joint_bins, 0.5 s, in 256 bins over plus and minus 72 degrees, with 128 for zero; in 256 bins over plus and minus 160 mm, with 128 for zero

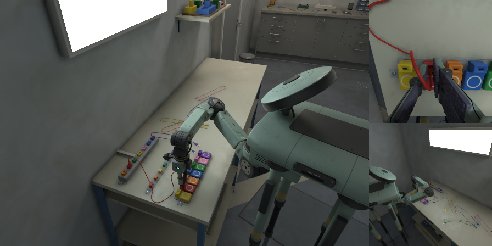R joints 26 106 -70 129 -65 95 89, 476 231 914, 0 0 -100, 31 -95 0, 10. Torso joints 586. Base. Camera -64 833 1810, 53 -62 -57, -76 -65 -1

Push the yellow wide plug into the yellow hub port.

128 128 128 128 127 128 128 48 128 128 128 128
